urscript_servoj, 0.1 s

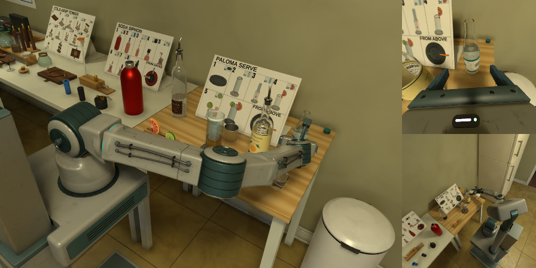R joints 83 88 70 76 -15 22 103, 660 -408 125, 87 22 -43, 25 -97 1, 99. Torso joints 600. Base. Camera -302 -602 774, 69 44 -57, 57 -82 4
servoj([1.4487, 1.5332, 1.2219, 1.3338, -0.2637, 0.3816, 1.8012])
rq_move(25)
set_torso([0.600])
set_base([0.000, 0.000, 0.0000])

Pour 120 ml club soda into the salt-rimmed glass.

servoj([1.3505, 1.4755, 1.1329, 1.2759, -0.2358, 0.3346, 1.8900])
set_base([0.000, 0.000, -0.0001])
